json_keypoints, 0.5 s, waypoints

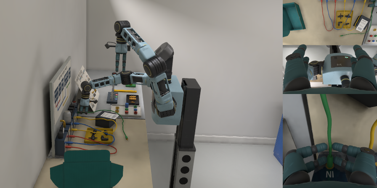R 594 -308 44, 7 0 -100, -4 100 0, 8, tips 19 -13 108, 19 12 108, -19 15 108, -19 -14 108. L 331 108 544, 0 0 -100, 0 -100 0, 112, tips 19 66 131, 19 -66 131, -19 -66 131, -19 66 131. Base. Camera 302 1826 1032, -5 -93 -35, -100 3 6
{"right": {"points": [585.0, -308.1, 163.3, 594.4, -321.9, 43.7, 593.4, -293.7, 43.7], "thumb": [18.6, -12.6, 107.5], "index": [18.6, 11.9, 108.4], "middle": [-18.6, 14.6, 108.2], "ring": [-18.6, -13.7, 107.8]}, "left": {"points": [331.7, 108.4, 664.5, 331.5, 42.4, 544.6, 331.4, 174.1, 544.4], "thumb": [18.6, 66.1, 131.0], "index": [18.6, -66.1, 131.0], "middle": [-18.6, -66.1, 131.0], "ring": [-18.6, 66.1, 131.0]}, "base": [0.0, 0.0, 0.000]}

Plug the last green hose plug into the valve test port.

{"right": {"points": [584.7, -308.3, 162.3, 593.9, -329.0, 42.6, 592.4, -287.5, 42.5], "thumb": [18.6, -18.5, 108.9], "index": [18.6, 19.3, 109.1], "middle": [-18.6, 19.1, 108.9], "ring": [-18.6, -18.0, 109.2]}, "left": {"points": [331.6, 108.3, 664.5, 331.5, 42.3, 544.6, 331.4, 174.0, 544.4]}, "base": [0.3, -0.1, 0.001]}
